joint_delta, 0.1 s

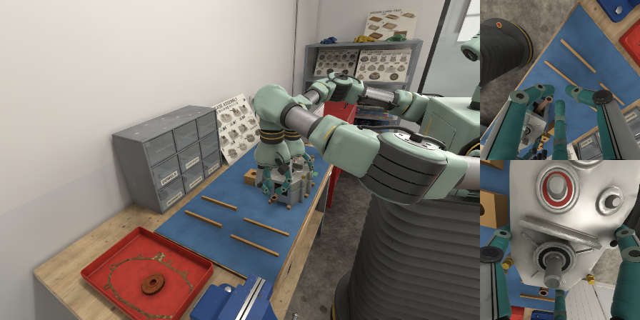R joints 107 1 -105 72 -99 97 66, 531 55 110, 0 0 -100, -89 47 0, 142, tips 0 -81 146, 77 46 142, -65 38 148. L joints 110 39 -96 80 -118 122 56, 559 269 190, 0 0 -100, 53 85 0, 21, tips 0 18 146, 16 -9 146, -16 -9 146. Torso joints 355. Base. Camera 461 789 567, 30 -83 -47, -95 -31 -6

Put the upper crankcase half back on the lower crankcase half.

R501495496493502507492499t500498500i501501498m498501500 L500500500499500500500500t500500500i501500500m501500500 B500500500
